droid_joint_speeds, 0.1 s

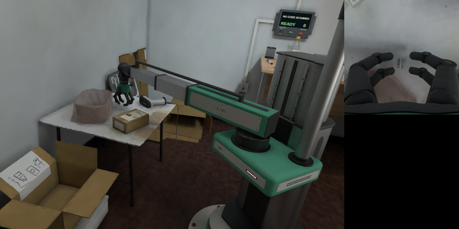R joints 72 207 207 0 -90 167, 327 -850 502, 0 0 -100, -51 86 0, 31, tips 18 -23 131, 18 24 131, -18 23 131, -18 -23 130. Torso joints 418. Camera 794 636 1143, -45 -80 -41, -89 46 8

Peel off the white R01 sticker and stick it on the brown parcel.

[0.00, 0.000, 0.000, 0.00, 0.00, 0.00, 0.76, 0.000, 0.000, 0.000, 0.000, 0.000, 0.000, 0.000, 0.000, 0.000, 0.000, 0.000, 0.000, -0.088]
